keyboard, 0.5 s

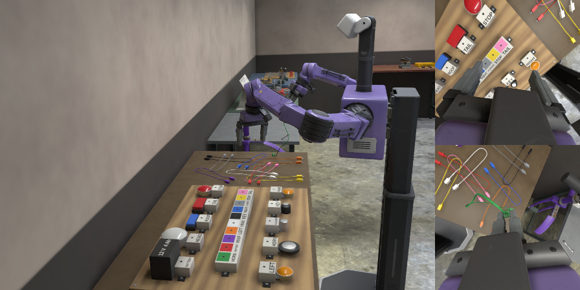R 344 443 2124, -56 83 4, -39 -30 87, 12. L 114 468 1590, -8 98 19, 93 0 37, 94. Base. Camera 749, -1 29 96, 100 4 0

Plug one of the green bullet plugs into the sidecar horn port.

R> a17 r103 s32 k20 e6 j9 x12
